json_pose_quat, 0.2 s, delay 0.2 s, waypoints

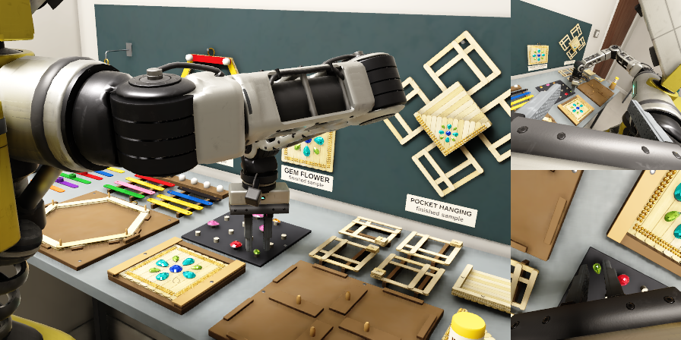R 439 -185 837, 0 0 -100, -47 88 0, 23. L 208 249 1233, 30 -93 -22, -94 -33 12, 110. Base. Camera -388 -503 1288, 88 35 -32, 37 -93 2
{"right": {"position": [0.439, -0.185, 0.837], "rotation": [0.000, 0.242, -0.970, 0.001], "gripper": 0.023}, "left": {"position": [0.208, 0.249, 1.233], "rotation": [0.400, 0.657, -0.420, 0.482], "gripper": 0.110}, "base": [0.000, 0.000, 0.000]}

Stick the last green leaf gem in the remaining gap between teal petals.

{"right": {"position": [0.439, -0.185, 0.826], "rotation": [0.001, 0.246, -0.969, 0.002]}, "left": {"position": [0.208, 0.250, 1.233]}}
